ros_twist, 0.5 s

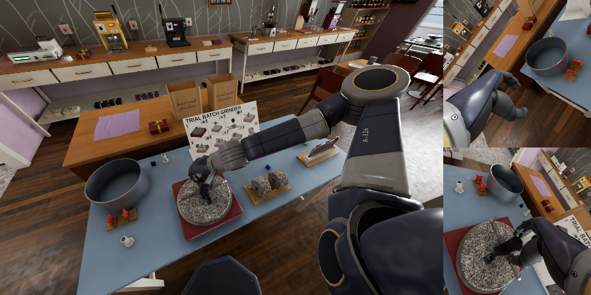R 404 -8 198, 0 -2 -100, 68 74 -1, 46, tips 15 16 124, 23 77 126, 6 77 125, -10 40 66, -21 39 60. L 372 600 285, -2 -1 -100, -97 25 2, 52, tips 15 -14 125, 24 -80 125, 6 -80 125, -10 -40 66, -22 -39 60. Base. Camera 111 -16 692, 67 -15 -73, -21 -98 0

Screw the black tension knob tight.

right_twist: {linear: {x: 0.003, y: 0.000, z: -0.001}, angular: {x: 0.00, y: -0.01, z: 0.95}}
right_gripper: {position: 0.046}
right_thumb: {thumb_x: 0.000, thumb_y: 0.000, thumb_z: 0.000}
right_index: {index_x: 0.000, index_y: 0.000, index_z: 0.000}
right_middle: {middle_x: 0.000, middle_y: 0.000, middle_z: 0.000}
right_ring: {ring_x: 0.000, ring_y: 0.000, ring_z: 0.000}
right_little: {little_x: 0.000, little_y: 0.000, little_z: 0.000}
left_twist: {linear: {x: 0.000, y: 0.000, z: 0.000}, angular: {x: 0.00, y: 0.00, z: 0.00}}
left_gripper: {position: 0.052}
left_thumb: {thumb_x: 0.000, thumb_y: 0.000, thumb_z: 0.000}
left_index: {index_x: 0.000, index_y: 0.000, index_z: 0.000}
left_middle: {middle_x: 0.000, middle_y: 0.000, middle_z: 0.000}
left_ring: {ring_x: 0.000, ring_y: 0.000, ring_z: 0.000}
left_little: {little_x: 0.000, little_y: 0.000, little_z: 0.000}
cmd_vel: {linear: {x: 0.000, y: 0.000}, angular: {z: 0.000}}
